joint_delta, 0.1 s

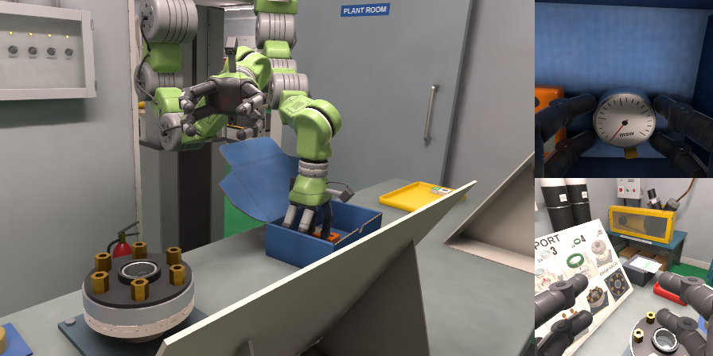R joints 8 -22 58 92 107 82 -76, 547 -443 1181, 55 -79 -26, -82 -57 0, 60, tips 19 -38 147, 18 37 147, -18 37 146, -18 -38 146. L joints -39 39 28 23 146 108 -79, 531 -174 901, 0 -2 -100, 11 -99 2, 49, tips 19 32 146, 18 -32 146, -18 -33 146, -18 32 146. Torso joints 768. Base. Camera 1009 -846 1269, -64 72 -27, 74 67 5

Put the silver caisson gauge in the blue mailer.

R500500500500500500500501t500500500i500500500m500500500r500500500 L501495505502499502497501t500499500i500500500m500500500r500501500 B500500500
